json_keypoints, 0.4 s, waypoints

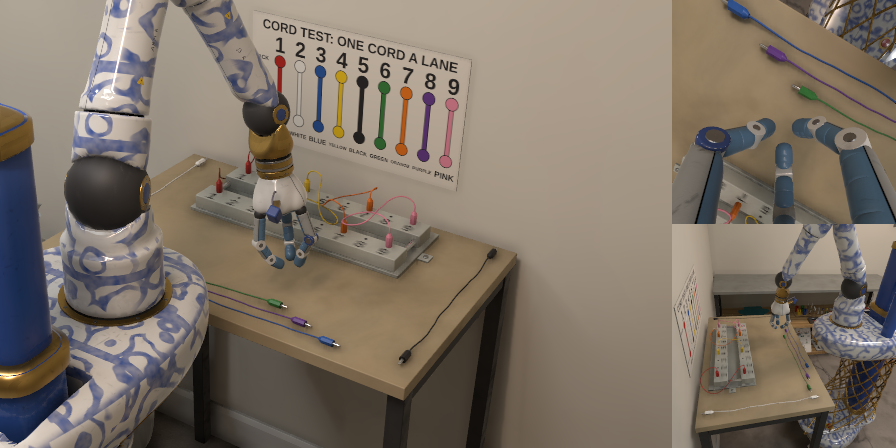R 365 -109 78, -2 -20 -98, 6 98 -20, 20, tips 0 -18 146, 15 9 146, -16 9 147. Base. Camera -867 -802 940, 78 39 -49, 47 -88 5
{"arm": {"points": [367.0, -85.5, 196.0, 363.9, -128.9, 82.4, 366.3, -89.7, 74.4], "thumb": [0.0, -18.3, 146.3], "index": [15.3, 8.9, 145.9], "middle": [-15.7, 9.0, 146.5]}, "base": [0.0, 0.0, 0.000]}

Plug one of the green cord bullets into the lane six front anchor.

{"arm": {"points": [329.5, -65.3, 171.4, 329.3, -116.1, 60.9, 329.4, -77.4, 50.4], "thumb": [0.0, -18.3, 147.3], "index": [16.3, 8.9, 146.9], "middle": [-15.5, 8.9, 146.6]}, "base": [0.0, -0.1, 0.000]}
